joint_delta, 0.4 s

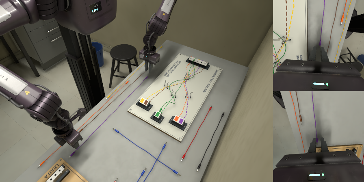R joints 73 90 -108 106 -56 -7 13, 316 -450 69, -1 3 -100, 100 0 -1, 15. L joints 75 42 -111 118 -65 -24 72, 318 133 70, 0 -3 -100, -100 1 0, 15. Torso joints 826. Base. Camera 735 -578 772, -39 55 -74, 82 57 -1

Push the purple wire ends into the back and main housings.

R475505485479540489472499 L475449493474493477533500 B500500500
